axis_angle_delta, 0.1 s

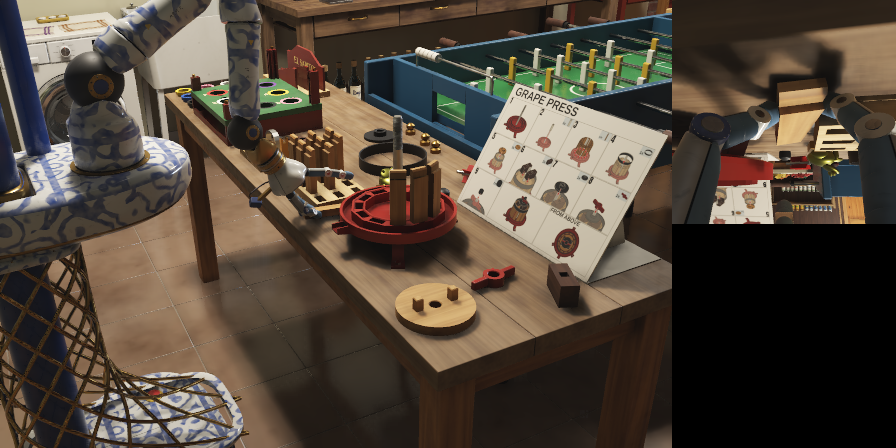R 466 -124 26, 57 -11 -82, 56 78 29, 84, tips 0 -11 147, 26 22 152, -91 53 133. Base. Camera -160 -1427 707, 41 80 -45, 88 -48 -4

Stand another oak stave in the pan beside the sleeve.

position: 0.1 0.1 -0.2; rotation: -0.81 0.46 0.37 0.1; gripper: 6.8; thumb: 0.0 1.7 -1.0; index: -0.7 -1.4 -0.2; middle: 0.0 -0.1 0.1
base: 0.0 0.0 0.0
